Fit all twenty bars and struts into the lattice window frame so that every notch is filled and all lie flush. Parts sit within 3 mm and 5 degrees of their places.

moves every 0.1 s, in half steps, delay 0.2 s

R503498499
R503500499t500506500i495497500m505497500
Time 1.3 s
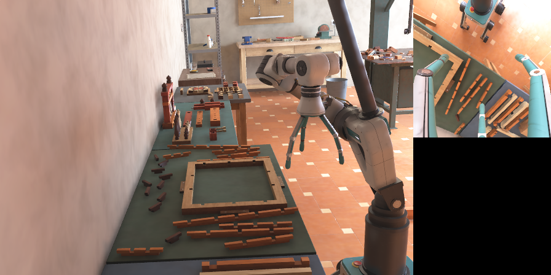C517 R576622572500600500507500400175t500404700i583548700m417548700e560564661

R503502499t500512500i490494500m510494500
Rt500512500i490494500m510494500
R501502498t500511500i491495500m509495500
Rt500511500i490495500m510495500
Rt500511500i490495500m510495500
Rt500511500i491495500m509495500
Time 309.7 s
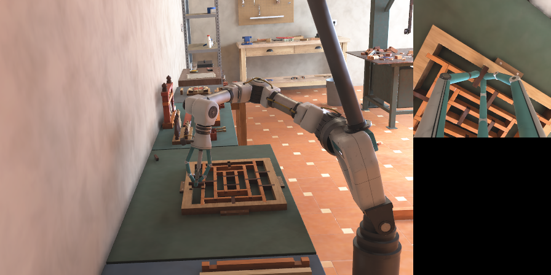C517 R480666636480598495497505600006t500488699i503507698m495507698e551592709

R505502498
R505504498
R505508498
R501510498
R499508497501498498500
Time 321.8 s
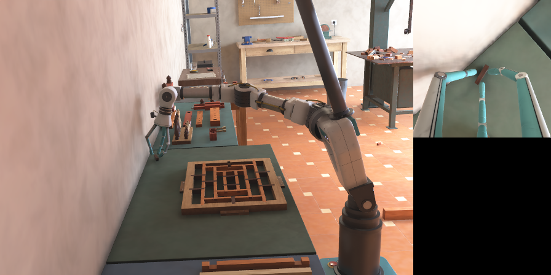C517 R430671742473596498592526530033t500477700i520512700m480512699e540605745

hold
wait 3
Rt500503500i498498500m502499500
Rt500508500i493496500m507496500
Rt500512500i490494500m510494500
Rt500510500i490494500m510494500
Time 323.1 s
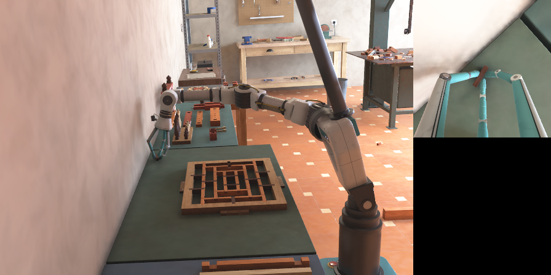C517 R430674742473596498592527530010t500486699i507507698m493507698e540606746

R504476497i480484489
R506456496
R516432490m520484489
R531420482501502498500
R565428466500506496500
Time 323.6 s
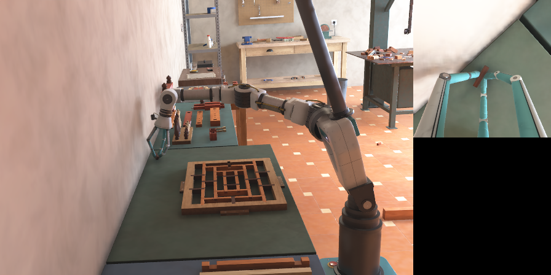C517 R430670742473596498592527530006t500488698i504507697m496507697e541603746

R595448450501510494500e553462545
R617470438500512491500e565468553
R628486435501514489500
R629494431499514488500
R630498430500514487500
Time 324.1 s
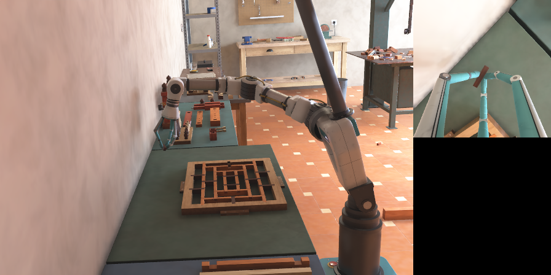C517 R446659734476597500594524525006t500488698i504507697m496507697e553595755

R629496431499514488500
R629498431500514487500
R631498432502514487500e540496523
R629496431502514487500e538494522
R629496431501514489500e532496516
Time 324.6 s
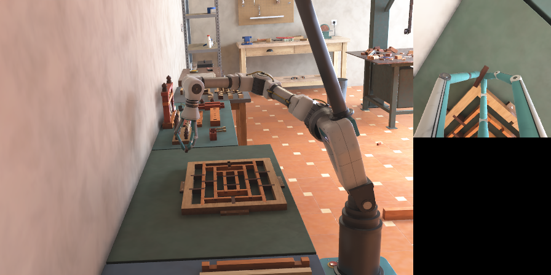C517 R473659720483598502597517515006t500488698i504507697m496507697e564594763

R628498433501514489500e530496515
R626500434501514489500e520502510
R623502435502514487500e516498508
R609508441501512489500
R590518452502510492500
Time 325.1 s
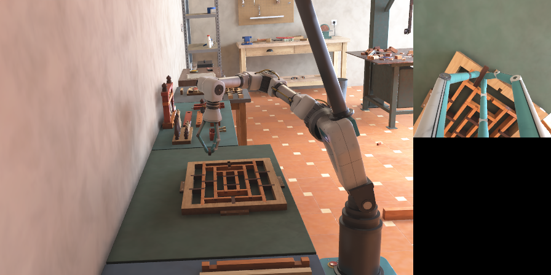C517 R500659707490599505599510506006t500488698i504507697m496507697e571593766

R562526467501506494500
R540530480500504496500
R519522489
hold
R504502497
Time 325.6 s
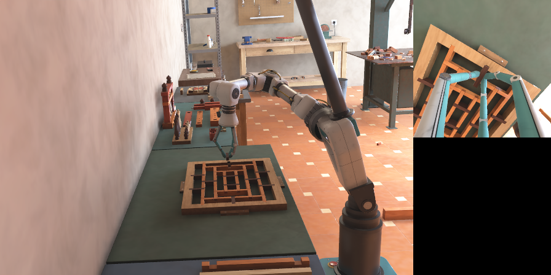C517 R515663699495600507600505500006t500488698i504507697m496507697e571593766

hold
hold
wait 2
R499496497
hold
hold
